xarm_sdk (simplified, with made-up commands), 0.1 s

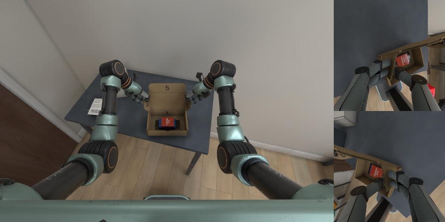R 593 -118 945, 10 42 -90, 34 -87 -36, 0, tips 0 -10 145, 12 4 145, -12 7 147. L 593 111 945, 9 -42 -90, -35 -86 36, 0, tips 0 9 145, 12 -5 146, -12 -8 146. Base. Head 0 55. Camera 127 0 1523, 57 0 -82, 0 -100 0
right.set_servo_cartesian([593.5, -117.6, 945.3, -158.3, -13.4, 16.3])
right.set_gripper_position(0)
right.move_thumb(0.0, -10.3, 145.1)
right.move_index(11.5, 3.8, 145.5)
right.move_middle(-11.5, 6.6, 146.6)
left.set_servo_cartesian([593.1, 110.7, 945.4, 158.1, -13.1, -16.8])
left.set_gripper_position(0)
left.move_thumb(0.0, 8.8, 145.2)
left.move_index(11.5, -4.9, 145.8)
left.move_middle(-11.5, -8.4, 146.3)
base.move(0.0, 0.0, 0.0)
head.move(-0.1, 55.0)

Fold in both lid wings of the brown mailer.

right.set_servo_cartesian([590.9, -107.7, 945.3, -155.5, -8.2, -0.8])
right.move_thumb(0.0, 5.5, 137.4)
right.move_index(11.5, -5.2, 141.5)
right.move_middle(-11.5, -7.5, 140.3)
left.set_servo_cartesian([590.5, 101.8, 945.4, 155.8, -7.4, 0.2])
left.move_thumb(0.0, -6.8, 136.5)
left.move_index(11.5, 4.7, 141.7)
left.move_middle(-11.5, 4.9, 140.9)
head.move(0.0, 55.0)
